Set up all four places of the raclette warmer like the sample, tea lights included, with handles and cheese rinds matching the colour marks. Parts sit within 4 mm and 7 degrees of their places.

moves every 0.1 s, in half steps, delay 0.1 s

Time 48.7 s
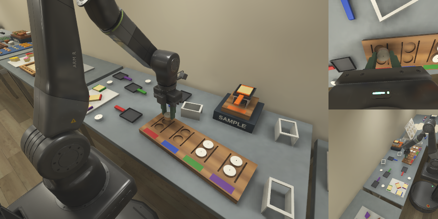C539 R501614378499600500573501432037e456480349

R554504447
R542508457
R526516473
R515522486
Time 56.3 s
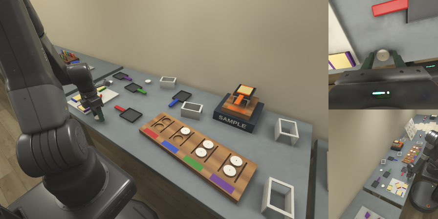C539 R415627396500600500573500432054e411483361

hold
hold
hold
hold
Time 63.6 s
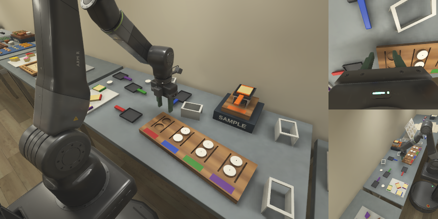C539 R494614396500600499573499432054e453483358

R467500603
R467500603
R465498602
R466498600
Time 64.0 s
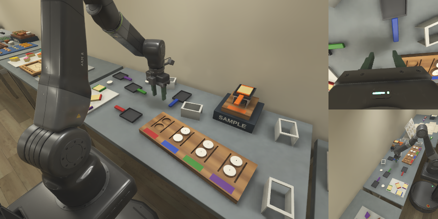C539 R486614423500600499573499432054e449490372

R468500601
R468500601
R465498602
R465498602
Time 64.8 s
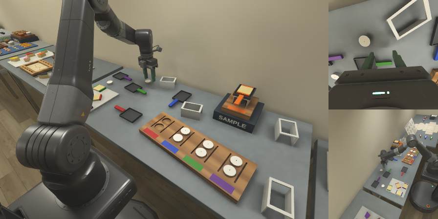C539 R471614468500600499573499432054e442509396

R481510555
R488518534
R494524517
R498518506
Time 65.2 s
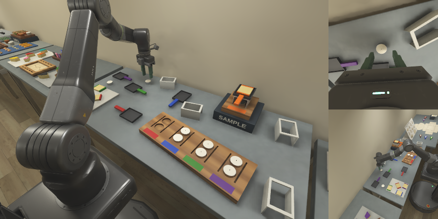C539 R468618479500600499573499432054e441517402

R500508500
hold
hold
hold
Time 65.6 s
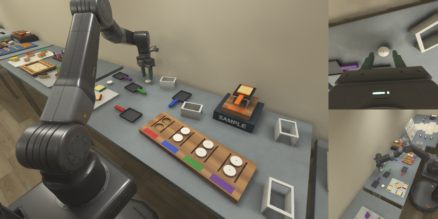C539 R467620480500600499573500432054e441517403

hold
hold
R502498494
hold
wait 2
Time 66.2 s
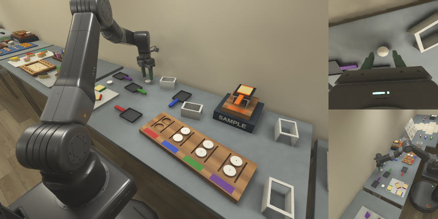C539 R468620480500600499573500432054e441517403

R499508496
R500520494
R501526496502500501500
R501524498
R501516498
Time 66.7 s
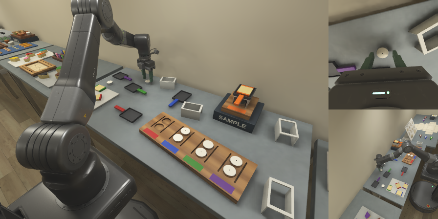C539 R468625479500600500573500432054e441519404

R499506497
hold
R501498498
R501498498501500498481
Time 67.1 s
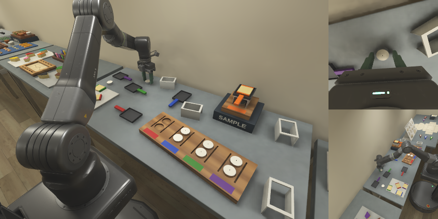C539 R468626479500600500573500432054e441520404

hold
hold
R501500496
hold
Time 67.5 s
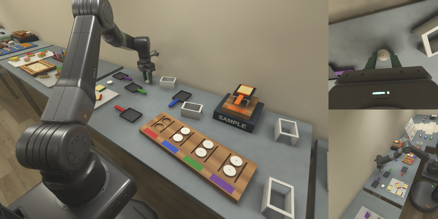C539 R468626480501600500573500432037e441520404

hold
R502488494500500500497
R505474487
R509454467
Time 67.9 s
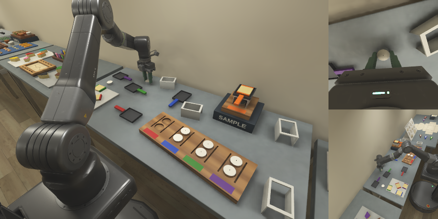C539 R468624478501600500573500432037e441518403

R514442448
R520448429
R525466414
R528484406
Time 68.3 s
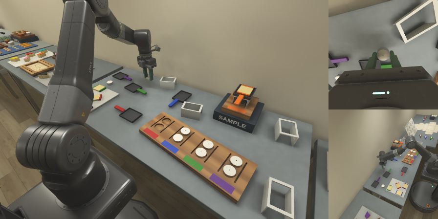C539 R472614464501600501573500432037e443504392

R527494403
R527498402
R527498402
R529500402
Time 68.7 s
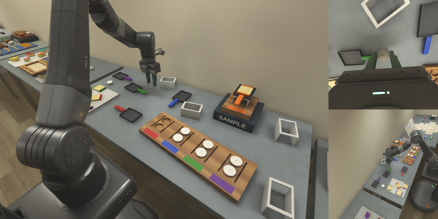C539 R478613442501600501573500432037e445494380

R527500403
R527498403
R527498403
R527498403
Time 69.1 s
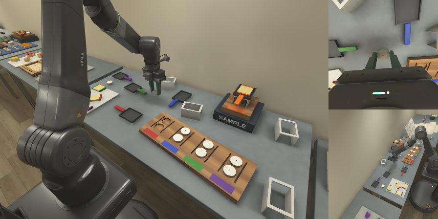C539 R485614421500600501573500432037e448487369

R527498403
R527498402
R527500403
R527500410
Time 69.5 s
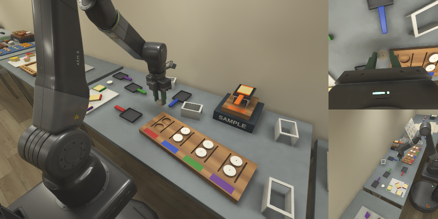C539 R491614400500600501573500432037e451482358

R524500417
R518502430
R512508445
R510516465
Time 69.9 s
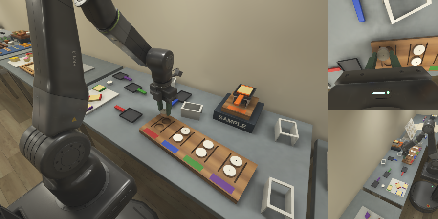C539 R495615384500600501573500432037e453480351

R506520483
R501518492
R499510496
hold
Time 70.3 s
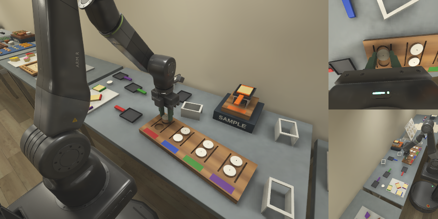C539 R496618382500600500573500432037e456481353

hold
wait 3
R497500501
hold
R497500501
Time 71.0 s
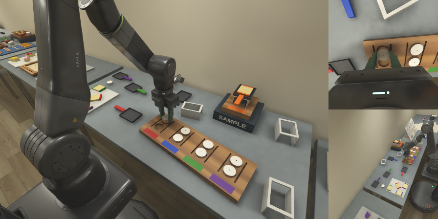C539 R496619382501600500573500432037e456482353

hold
hold
R501504498
R501508498
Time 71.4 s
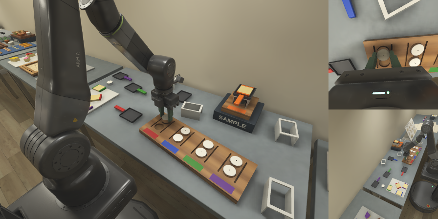C539 R496619382501600500573500432037e456482353

R498512499
R498514499
R498512499
R498506499500502500517
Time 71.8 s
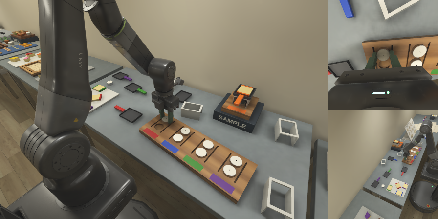C539 R496622382501600500573500432037e457483356

hold
hold
hold
hold
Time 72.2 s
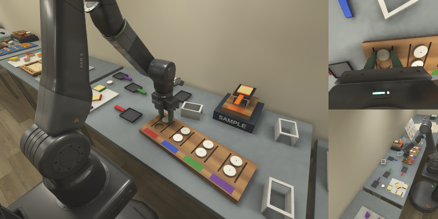C539 R496622382500600500572500431052e457483356

hold
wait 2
R501488498
R497478501
R489468509
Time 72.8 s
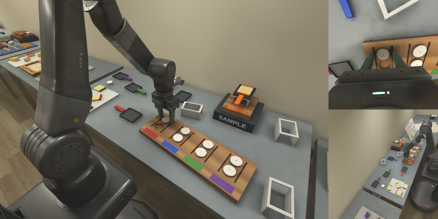C539 R496621382500600500572500431054e457483355

R478466520
R463476540
R447490556
R437498567
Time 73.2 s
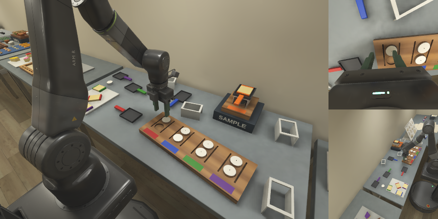C539 R490615389501600500572500431054e451480353

R432500574
R430500575
R430498575
R429498577
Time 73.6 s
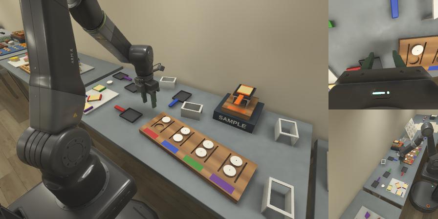C539 R473615408501600500572499431054e442482361

R431500578
R432500576
R430498575
R430498575
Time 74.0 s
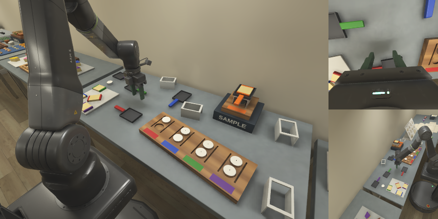C539 R457615425501600500572499431054e434486369

R430500575
R432498576
R432498576
R430500573
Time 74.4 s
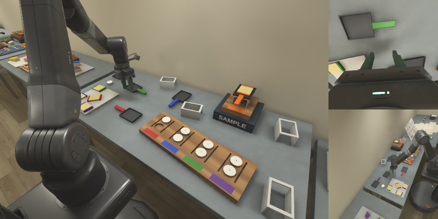C539 R441615443501600500572499431054e427491378

R430498573
R432498574
R432498574
R432498574
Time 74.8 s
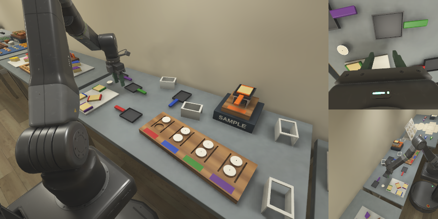C539 R426615460501600500572499431054e419499387

R432498574
R434498570
R440498564
R453502551
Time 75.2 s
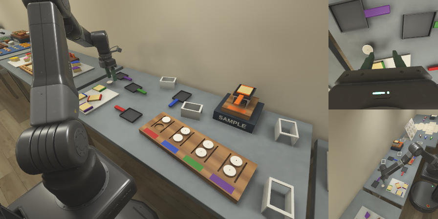C539 R411615476501600500572499431054e411510396

R463508540
R476516526
R487520513
R494516504
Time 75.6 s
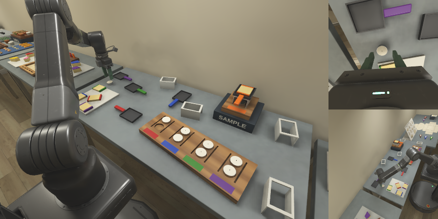C539 R405619483501600500572499431054e408517401

R498508499
hold
hold
hold
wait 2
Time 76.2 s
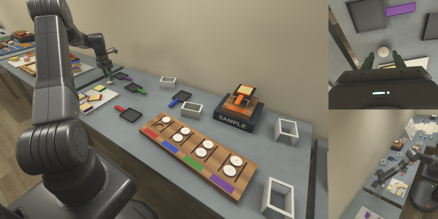C539 R405620483501600500572500431054e408517401

R502498494
hold
hold
hold
R499508496
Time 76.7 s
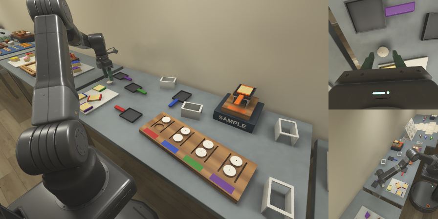C539 R405620483501600500572500431054e408517401

R498518495
R499524496
R501524496
R501516498
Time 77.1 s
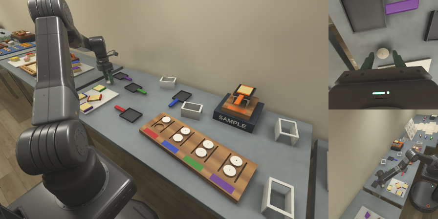C539 R405624482501600500572500431054e408518402

R501508498
hold
hold
R499498497499498502481
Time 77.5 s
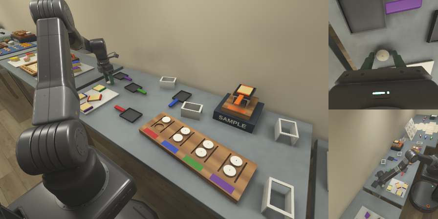C539 R405627483501600500572500431054e407520403

hold
hold
hold
hold
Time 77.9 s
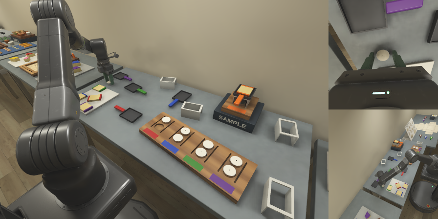C539 R405627483500600500573500432037e408520403

hold
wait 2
R504486493
R509472486
R520454471
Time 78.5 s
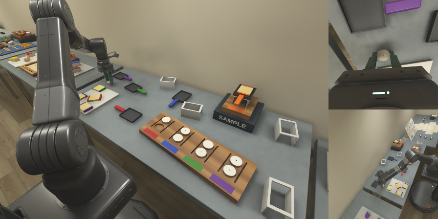C539 R406625482500600500573500432037e408519403

R535444453
R551450433
R559468419
R563484414
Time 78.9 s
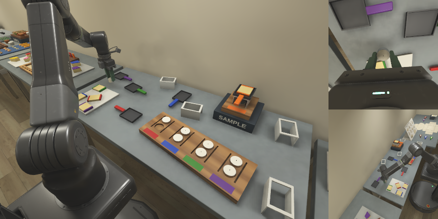C539 R416614468500600500573500432037e414504391

R566494413
R567498411
R568500411
R567498411
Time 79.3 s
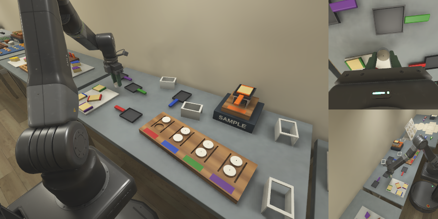C539 R429614451499600500573501432037e420495383

R567498411
R567498411
R567498411
R567498411
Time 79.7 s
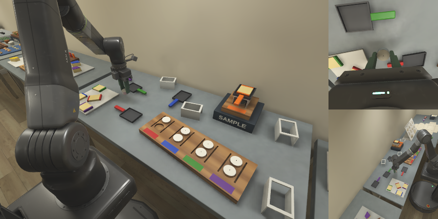C539 R446614429499600500573501432037e429486370

R567498411
R567498411
R568500411
R568500411
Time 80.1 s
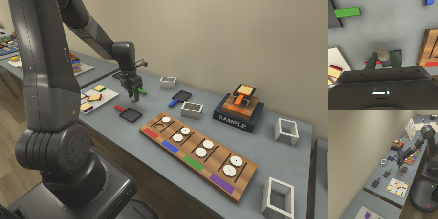C539 R461614410499600500573501432037e436481360

R567498411
R567498411
R566500413
R562500418
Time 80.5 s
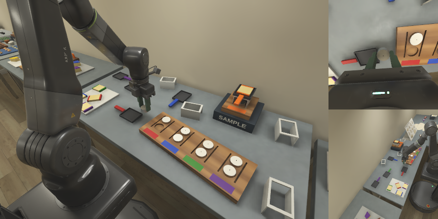C539 R476614390499600500573501432037e443478351

R558500425
R549502438
R538508452
R523516470
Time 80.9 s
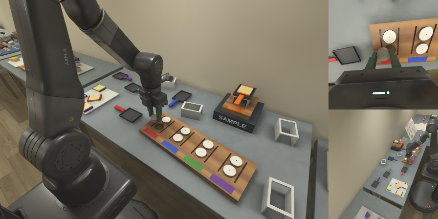C539 R486615376499600500573501432037e449478346

R512520483
R504516493
R501510498
hold
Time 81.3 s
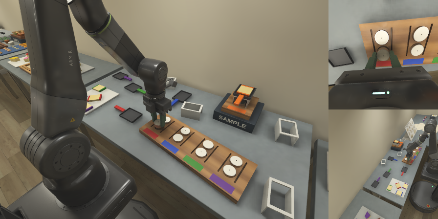C539 R488619374500600500573500432037e452479349

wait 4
R500500500
hold
R498500499
hold
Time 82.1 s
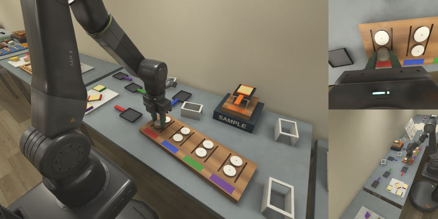C539 R488619374500600500573500432037e452479349

hold
R500504500
R501508498
R501514498
R501516498
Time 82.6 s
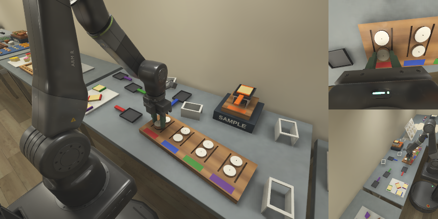C539 R488621374500600500573500432037e453480351

R498510499
R498504499500500500517
hold
hold
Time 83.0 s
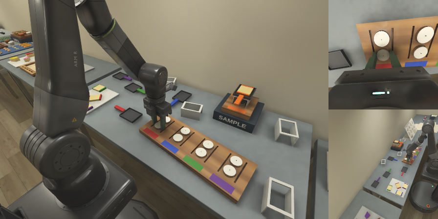C539 R488622374500600500573500432037e454481352

hold
hold
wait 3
R504488501500504500500
R511474506500510500520
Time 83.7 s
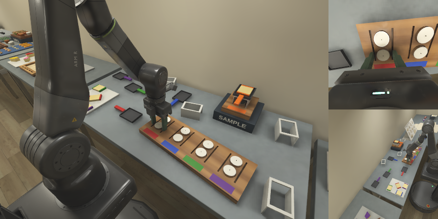C539 R488622374500600500573500432054e454481352

R525456513500524500500
R543444523500538500500
R562452536500554500500
R576468545501566498500
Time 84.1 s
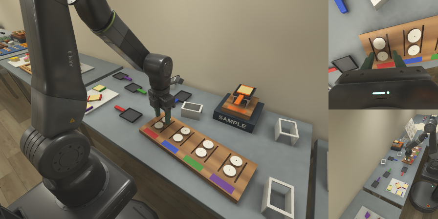C539 R496612378499600500555500417066e453479347

R582484549501572498500
R585494548500574500500
R580500544500572500500
R572500542501566498500
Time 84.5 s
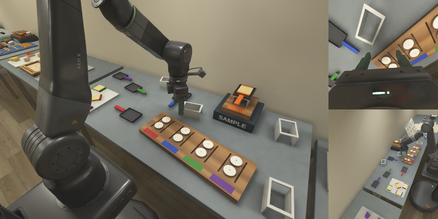C539 R514609389499600500503500400074e463484354

R560500535501554498500
R546502526500542500500
R528506516500526500500
R514510509503514499500
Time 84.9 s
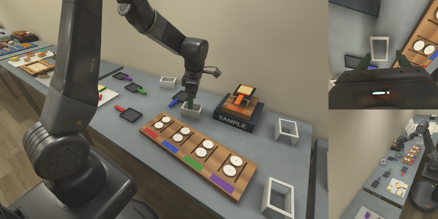C539 R526610396499600500467499405074e469489358

R506510502
R502504501501502498500
R498500499
hold
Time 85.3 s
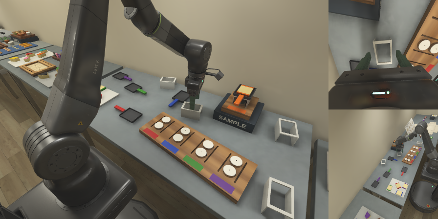C539 R528612397500600500461500408074e471490360

hold
hold
R498514499
R498530499
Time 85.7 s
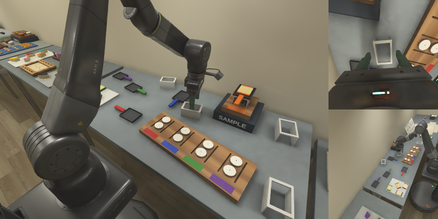C539 R528612397500600500461501408074e471490360

R498536499
R498536499500500500479
R496524499
R498512499
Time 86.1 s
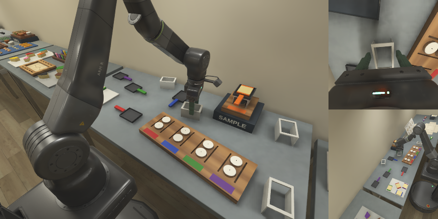C539 R528620397500600500461500408074e474493363

R499502497
R499500497
hold
hold
R498498499500500500494
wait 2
R499488497500498500500
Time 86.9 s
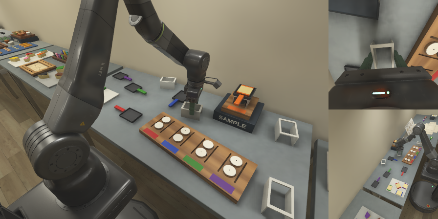C539 R528621397500600500461500408058e474494364

R496474492500494500500
R490452480500484500500
R484436467500468500500
R478438448500450500500
